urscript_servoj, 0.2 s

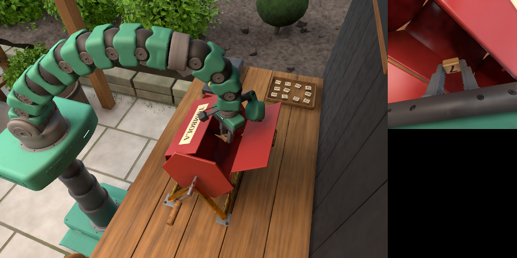R joints -16 19 1 11 0 26 -38, 687 182 271, 0 1 -100, -80 60 0, 29. Torso joints 440. Camera 816 -373 963, -27 60 -75, 93 35 -6
servoj([-0.2809, 0.3332, 0.0096, 0.1935, -0.0047, 0.4549, -0.6673])
rq_move(188)
set_torso([0.440])

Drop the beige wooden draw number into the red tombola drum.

servoj([-0.2806, 0.3343, 0.0079, 0.1919, -0.0069, 0.4565, -0.6642])
rq_move(255)
